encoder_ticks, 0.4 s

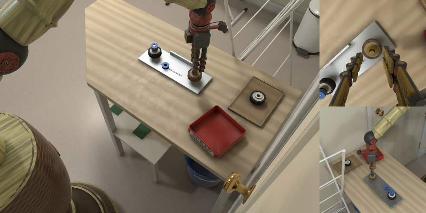R joints 9 64 -8 73 0 50 -158, 789 -121 111, 1 0 -100, -53 -85 -1, 45. Torso joints 263. Camera 185 -571 926, 37 42 -83, 71 -70 -3
2153,2777,1960,2874,2052,2617,256,45,263

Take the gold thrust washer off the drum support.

2151,2802,1969,2857,2051,2601,257,30,263
